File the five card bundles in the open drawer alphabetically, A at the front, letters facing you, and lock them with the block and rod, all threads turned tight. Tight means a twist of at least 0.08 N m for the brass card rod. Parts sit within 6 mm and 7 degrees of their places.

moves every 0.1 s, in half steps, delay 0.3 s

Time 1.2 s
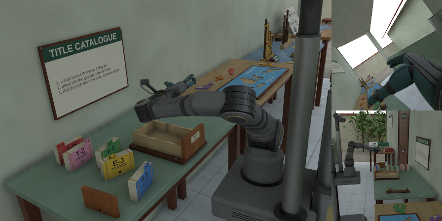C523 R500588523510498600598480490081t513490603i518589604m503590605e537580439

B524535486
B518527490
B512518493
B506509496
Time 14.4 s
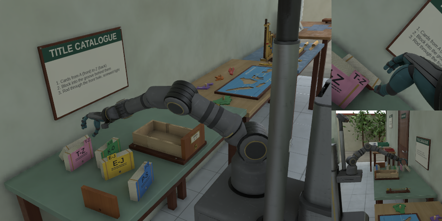C523 R407641543454588515426453548044t513511605i518568605m504567605e502586475

R474546509e464564486
R475542511e471560494
R475534511503500503500t500503500i500496500m500496500e477554501
R479530513t500504500i500495500m500495500e481548506
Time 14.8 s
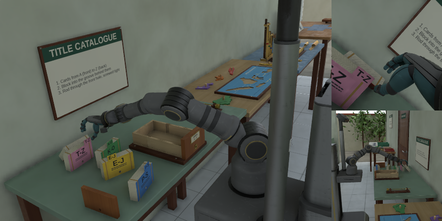C523 R404646544453587516427451549044t513511605i518568605m504567605e499591474

R484524512t500505500i500495500e485540507
R489518509t500505500i500495500m500496501
Rt500505500i500494500m500496501
Rt500505500i500494500m500495500
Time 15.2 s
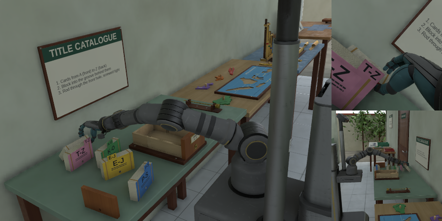C523 R400652546452586517428450548038t513514605i518564606m504564605e495600474

Rt500505500i500494500m500494500
Rt500500499i500500499m500496500
Rt500510498i499494499m500497499
Rt501521494i499488496m500495497
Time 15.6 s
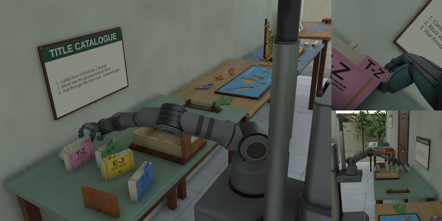C523 R399653546451586517428450548029t513518605i518559606m504560606e494603474

Rt503531489i499482494m500491496
R501498504497500500500i499481493
R501490510493498495500m500490497
R503484519492498491500
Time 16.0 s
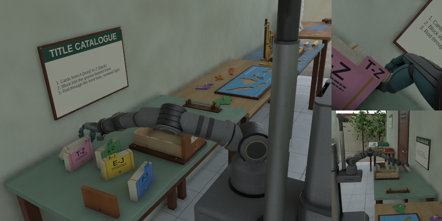C523 R399653546451586517428450548026t513519604i517558605m504558605e494603474

R510480531492500491500t502527490e506498529
R521480540493502492500e501506520
R534484552495504494500e498514513
R544488560495504494500e498518513
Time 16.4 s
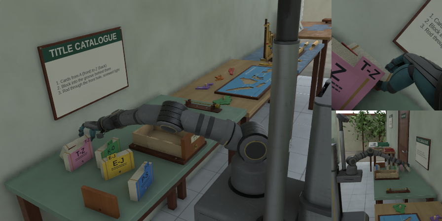C523 R399653548454587514427453549025t513520604i516558605m503558605e495602477

R552492566496506495500
R553492568496506495500
R556492568497506497500
R558494564495506494500
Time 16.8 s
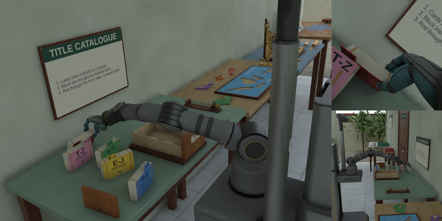C523 R404650556457589512426457552025t513520604i516557605m503558605e495604480

R561494553490508488500
R564492537483512483500
R564492513476514476500
R563492496472516471500
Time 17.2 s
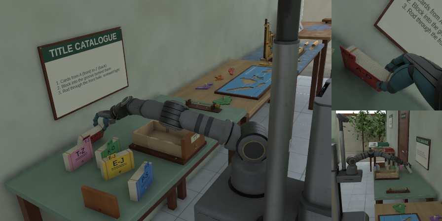C523 R412650565459591512426460554025t513520604i516557605m503558606e496605484

R559494483470516468500
R557494477468516466500
R556496473467514468500
R554496474468514469500
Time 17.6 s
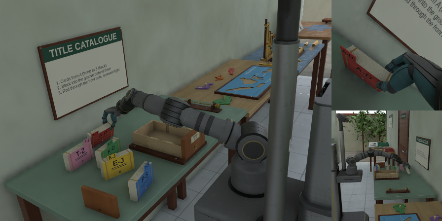C523 R423649568472596503427477564025t513520604i516558605m503558606e497603485

R546496479475512474500
R535494486482510479500
R521496490
hold
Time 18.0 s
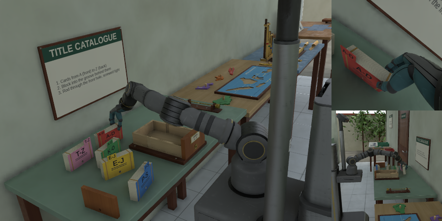C523 R432649563488599488430501572025t513520604i516558605m503558606e497601485

hold
R503498500497500500500t501527490m501490496
hold
hold
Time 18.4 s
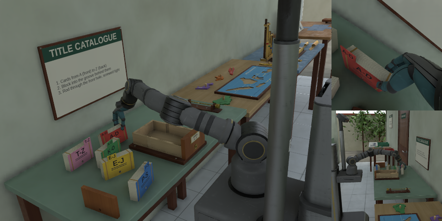C523 R435649561495598482433510574025t513520604i516558605m503558606e497601485

R501498502500500500500
R501500502498500501500
R503504503495500504500
R505506506491500505500
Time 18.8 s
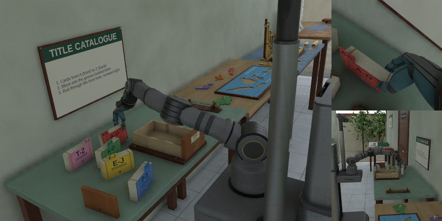C523 R436649561495598481433511574025t512521604i516557605m504558605e498601486

R506510510488500508500
R506510510487500509500
R506512510487500509500
R505510509490500506500t502518495i501487497m500493498
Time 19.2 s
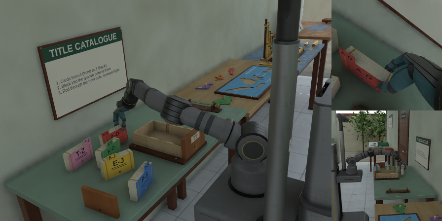C523 R436649562493597479433512573025t511521604i516557605m504559605e498601486

R505506506493500504500t500504499i500497499m500498499
Rt500499500i500501500m500501500
Rt500499500i499501500m500501500
R501500502t500499500i499502500m500502500
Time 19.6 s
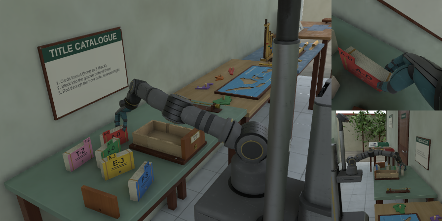C523 R436651563490596472433514573026t511520604i517558605m504559606e499602490

Rt500498500i500502500m500502500
Rt501493500i500507500m500506500
Rt501491500i501508500m500507500
Rt501494500i501506500
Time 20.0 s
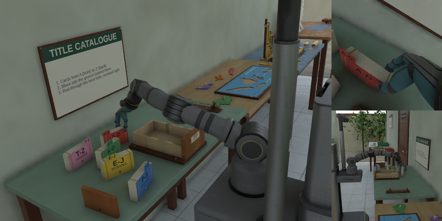C523 R437651563489595471432514572030t511518604i516560605m504561606e499602491

hold
Rt501500500
Ri501500500
hold
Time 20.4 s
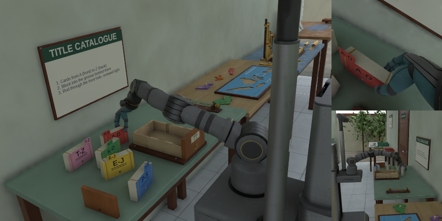C523 R437652563489595471432514572045t512511604i517568605m504568606e499602491

hold
R495498494510500502500
R491498487521500506500
R486498478533500508500
R484496472542502512500
R482498470546502511500
R482498470547504512500
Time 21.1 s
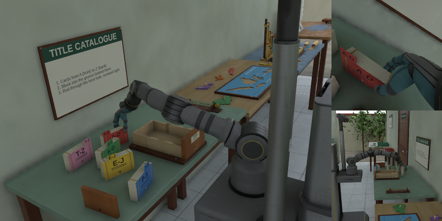C523 R436652563488597477432509573045t513511604i518568605m504568606e499601488

R482498470549504511500
R482498470547504512500t500503500i500497500m500497500
R486500475540502510500t500505500i500495500m500494500
R491502481532502507500t500505500i500495500e502494453
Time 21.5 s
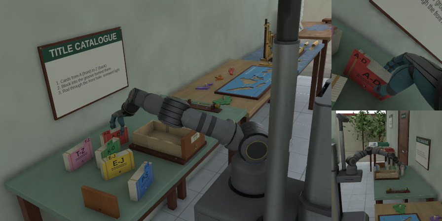C523 R432651559481598501433487573045t513511604i518568605m504568606e496597474

Rt500505500i500495500m500494500
R498500494511502501500t500504500i500494500m500494500
Rt500504500i500494500m500494500
Rt500504500i500494500m500494500
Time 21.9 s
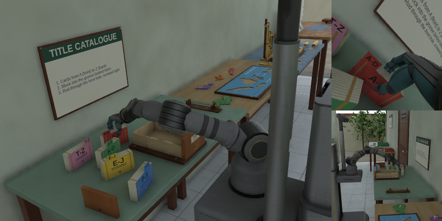C523 R430651555476595522435468569036t513515604i518563605m504563606e496596463

Rt500504499i500497499m500498499
R501500502t501516496i499491497m500495497
Rt503526492i499485495m500492496
Rt503528490i499483494m500491496
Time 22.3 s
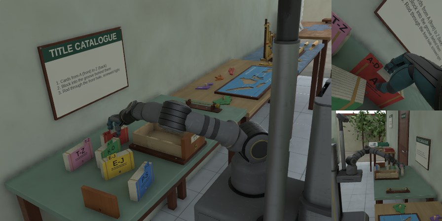C523 R429651555476594525436465568029t513517605i518558606m504558606e496596461

Rt503528490i500482494m500490497
hold
Rt503527491
R500498503
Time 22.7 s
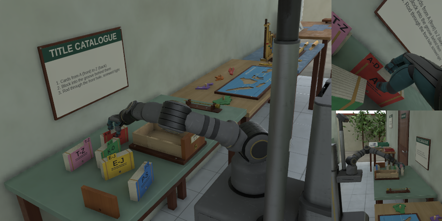C523 R429651555476594525436466568025t513520604i517557605m503558605e496596461

hold
hold
hold
R501468502
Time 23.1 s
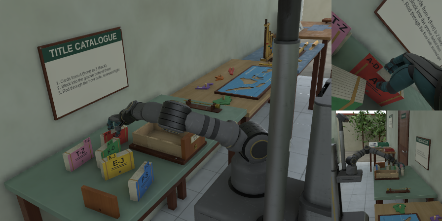C523 R429651555476594525436465568025t513519604i519557605m503557605e496596461

R501434502
R501396502
R501376502
R503382500
R503402500
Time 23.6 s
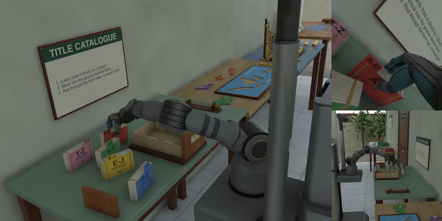C523 R429648555476594525435466568025t513519604i519557605m503557605e497594461

R503436500
hold
hold
hold
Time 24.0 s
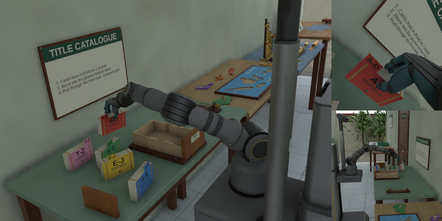C523 R429630555476594525436466568025t513519604i519556605m503557605e499589461

hold
hold
B497497500
B488489499
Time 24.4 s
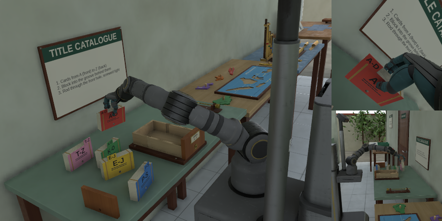C523 R429626555476594525436465568025t513519604i519556605m503557605e500588461

B476478499
B465470499
B461467498
B464470498
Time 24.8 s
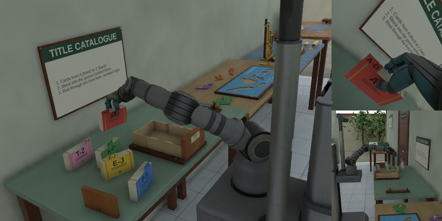C523 R433627556477594525436466568025t513519604i519556605m503557605e502588461

B473477499
B485487499
hold
hold
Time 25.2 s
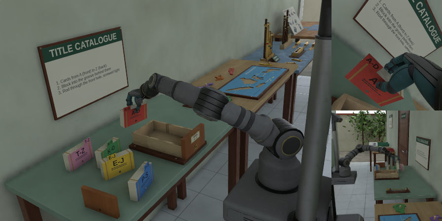C523 R453626558476594525436465569025t513519604i519556605m503557605e522588463

hold
hold
R507498499
R523498490498498494500t504528490i498483494
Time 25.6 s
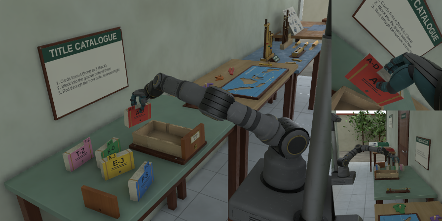C523 R458626559476594525436465569025t513519604i519556605m503557605e527588464

R544496478494494490500
R572494464491490484500
R593494454489488478500
R606496448486488475500
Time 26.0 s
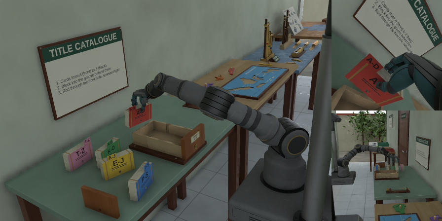C523 R459626558478594525435467569025t513519604i518557605m503557605e528588463

R612498446485486473500
R613498445485486473500
R612498443485486473500e550464460
R610498444485486473500e546472458
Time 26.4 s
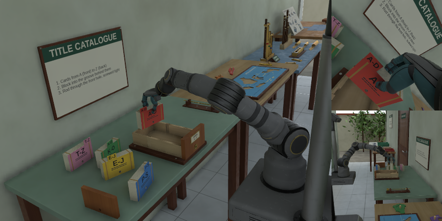C523 R473626551487597518428478566025t514519604i517557605m503556605e533581458

R605502447486488475500
R588506456489490481500t501528490
R568510465493494485500
R541510478
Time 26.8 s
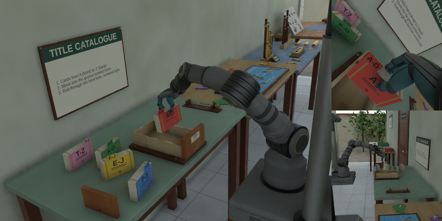C523 R491626542499599511421493561025t514519604i517557605m503556605e542574452

hold
hold
hold
R501498502
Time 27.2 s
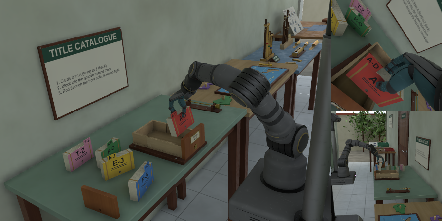C523 R501627536506600507419501559025t514519604i517557605m503556605e547572447

hold
R501500502
R500510497497494497500
R502520493495490494500
R501528492496488493500t500528490
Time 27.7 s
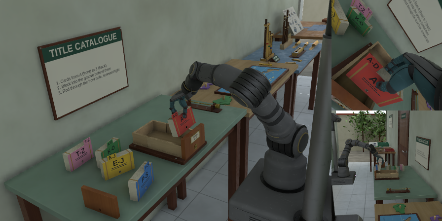C523 R502627536507600507419501559025t514519604i517557605m503556605e547572446

R501530492
R501526492
R499520493e496504495
R499520493498500501500e496504495
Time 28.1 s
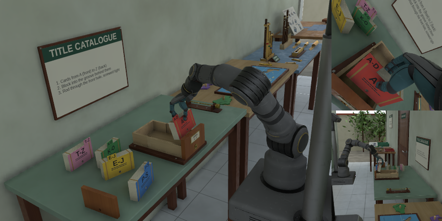C523 R502631535509599505417505555025t513519604i517557605m503557605e547571448

R500522497
R505530503494500505500
R509538508488500508500
R512546508488500508500
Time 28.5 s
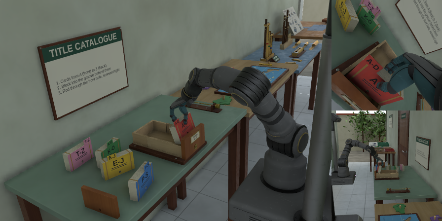C523 R502634533510599505416505554025t511519604i517557605m503557605e547572447

R515546505490500506500
R516538500494500505500
R515526495
R512514495
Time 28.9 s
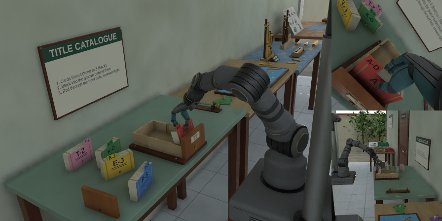C523 R503641534506600500416505554025t511519604i517556605m503557605e548570451

hold
hold
Rt503528490
hold
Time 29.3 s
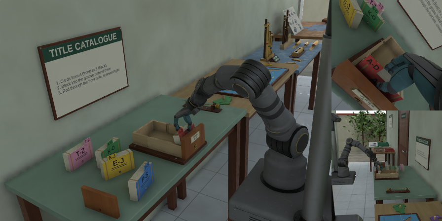C523 R505645533504600498416505554025t511519604i517557605m503557605e549568453

hold
R500500503t501515497i500491498m500495499
Rt499500500i500499500m500499500
R498500504t500499500i500501500m500501500
R498500504499500498500t500499500i500502500m500502500
R498498504493502492500t500498500i500502500m500502500
R495494504488502484500t499497500i500502500m500503500
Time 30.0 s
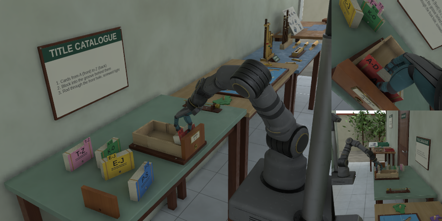C523 R505645533504600498416505554026t512519604i517557605m503557606e549568453

R494490502481504474500t500494500i500506500m500506500
R494488502476504466500t500496500i500505500
R498488501473506463500t501499500i500503500
R502488499475506461500
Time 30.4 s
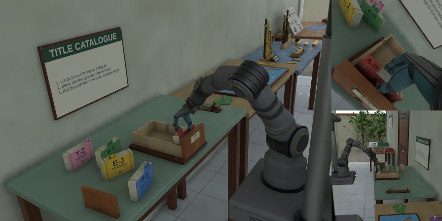C523 R505645533508600496416509554031t512516605i517560605m503560606e547569454

R509490495478506469500
R516492491485504476500e477520510
R521496487
R522494486
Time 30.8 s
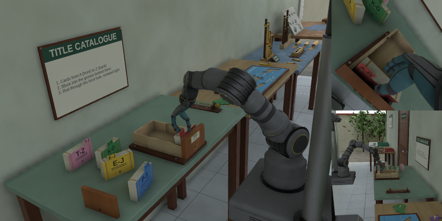C523 R504643533525595482421531553039t512513605i517564605m503565606e539575457

R513482491501500502500
R503466500505500509500
R498454504511500519500
R497448503519500528500
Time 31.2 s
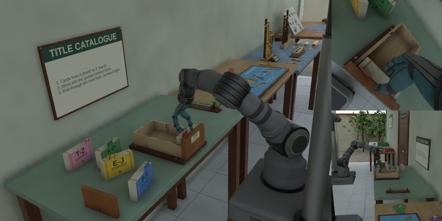C523 R507642531534591476426542552039t513514605i517564605m503565606e537577458

R500448500524500534500
R503452500527500537500
R503460500523500533500e548480458
R504470502517502525500
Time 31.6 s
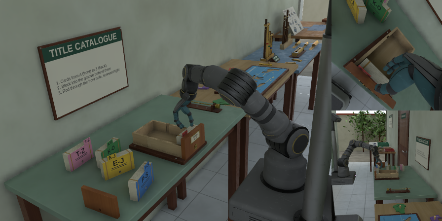C523 R507637531529593479424536554039t513514605i517564605m503565606e541573455

R503480503512502516500
hold
R501496502
hold
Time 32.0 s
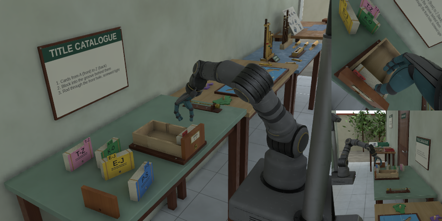C523 R507629531509599493419512557039t513514605i517564605m503565606e549570448

hold
hold
hold
hold
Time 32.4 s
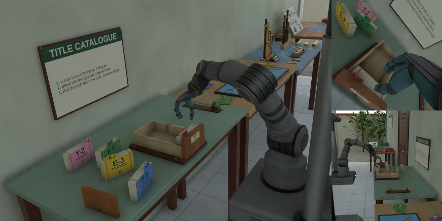C523 R507628531505600496419507558039t513514605i517564605m503565606e551569447

R498500501
R497500500
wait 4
R471500488505506506500t500497500i500503500m500502500
R442500473510512512500
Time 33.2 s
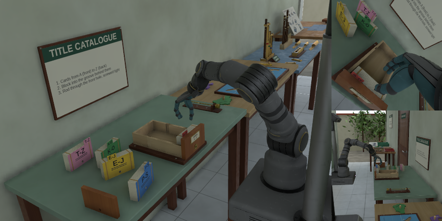C523 R507628531506600496419507558039t513514605i517564605m503565606e551569446

R407502456518520518500e485546431
R386504445522526523500t500499500e479564418
R374506440524528524500e471580414
R369508436524528524500e469590421
R366510436522526523500e464600431
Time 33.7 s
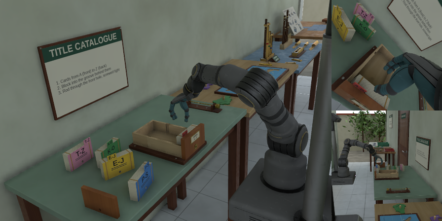C523 R500628528501600501422500562043t512511605i517567605m503567606e550572441

R363514436521524521500e460608445
R363518436517520520500e459602461
R364524437514516517500e462584483
R366528439512514514500e462564501
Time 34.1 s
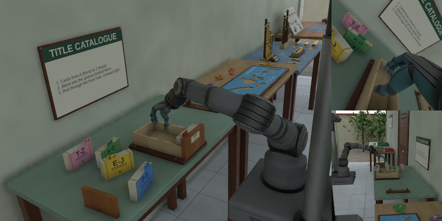C523 R479629519490598514433483572044t512511605i517567605m503567606e545585429

R370530441509510511500e462548517
R388526449505506509500e463534524
R411522461e470522526
R445514476e482510518
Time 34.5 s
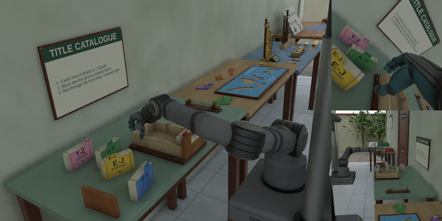C523 R460631510484596524442471576044t512511605i517567605m503567606e538600425

hold
hold
hold
hold
